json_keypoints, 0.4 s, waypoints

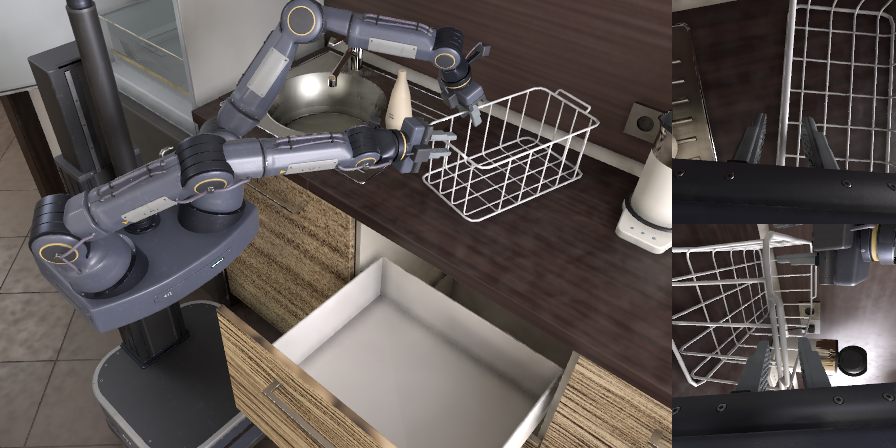R 484 497 558, 35 90 -26, 7 25 97, 28. L 432 672 528, 13 43 -89, 96 -29 0, 36. Camera 1069 -481 1318, -51 54 -67, 73 68 0
{"right": {"points": [441.8, 388.7, 588.9, 481.9, 490.9, 534.6, 485.3, 502.9, 581.5]}, "left": {"points": [416.7, 620.0, 635.7, 459.0, 663.4, 528.4, 405.5, 679.8, 528.5]}}

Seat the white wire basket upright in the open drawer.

{"right": {"points": [441.6, 389.0, 589.1, 482.6, 494.6, 548.5, 484.1, 499.7, 568.3]}, "left": {"points": [416.4, 619.9, 635.5, 457.1, 663.6, 528.1, 406.6, 679.1, 528.3]}}
